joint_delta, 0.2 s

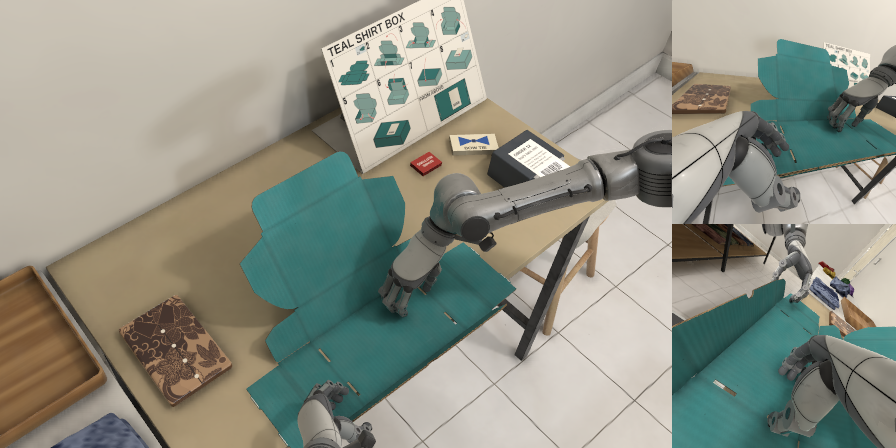R joints 61 41 -75 91 91 -48 -36, 626 -77 21, 0 -7 -100, 2 100 -7, 56, tips 13 15 134, 25 86 136, 6 88 135, -11 87 131. L joints 20 64 -62 117 8 -19 104, 518 176 43, -2 -70 -72, -100 3 0, 55, tips 13 -15 134, 25 -87 135, 6 -87 135, -12 -87 131. Torso joints 761. Base. Camera 151 529 1148, 49 -41 -77, -64 -77 1

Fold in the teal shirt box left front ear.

R500494488494489495503499t500500500i501497500m500500501r500500500 L505513500489516523498501t500500500m500500500r500500500 B500500500
